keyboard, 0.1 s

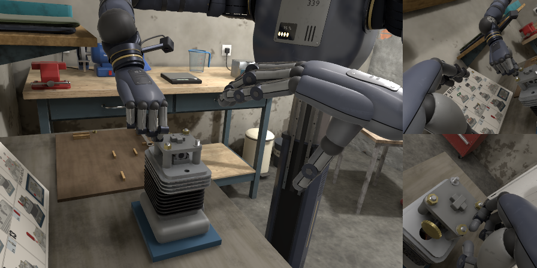R -83 233 545, 0 100 -1, 61 -1 -79, 6, tips 18 32 106, 17 63 109, 7 43 73, -10 41 66, -21 39 60. L 86 122 317, -51 76 40, 61 64 -47, 96, tips 15 12 123, 21 -106 124, 4 -107 125, -13 -107 121, -28 -103 103. Base. Camera 1286, 3 36 93, 100 -7 0

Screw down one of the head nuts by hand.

R> e1 x5
